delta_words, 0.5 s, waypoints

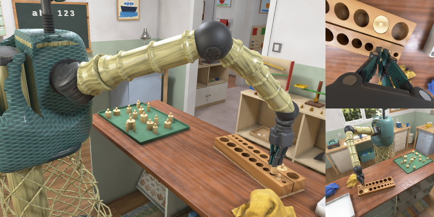R 502 601 987, -1 100 0, 42 0 -91, 5. Base. Camera 727, 1 36 93, 100 -3 0

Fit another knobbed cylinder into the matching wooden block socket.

R left 2 down 4 away 2 tipaway 0 close 5 B500500500
